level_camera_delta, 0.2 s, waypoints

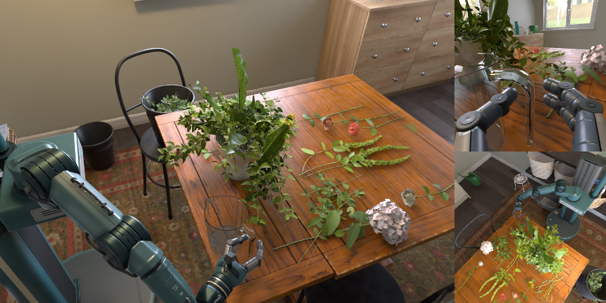R 63 746 492, 57 -4 82, 82 0 -57, 26, tips 0 -21 122, 10 20 123, -10 20 123. Camera 858, 0 66 75, 100 0 0

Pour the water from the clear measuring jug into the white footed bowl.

R502500504500500500501t500500500i500500500m500500500
